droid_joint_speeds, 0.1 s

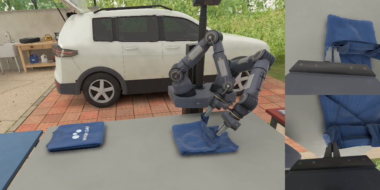R joints -64 61 -28 112 -22 50 -29, 333 -80 117, 4 -58 -81, 100 1 5, 4. L joints -6 67 19 70 -2 44 -77, 548 -93 116, -8 -58 -81, -100 6 6, 4. Torso joints 580. Base. Camera 1459 -561 747, -92 6 -38, 9 99 -5

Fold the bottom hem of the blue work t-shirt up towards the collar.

[-0.01, 0.30, 0.06, -0.24, 0.04, 0.19, 0.06, 1.00, 0.26, 0.14, 0.15, 0.00, 0.05, -0.07, -0.29, 1.00, 0.000, 0.000, 0.000, 0.00]
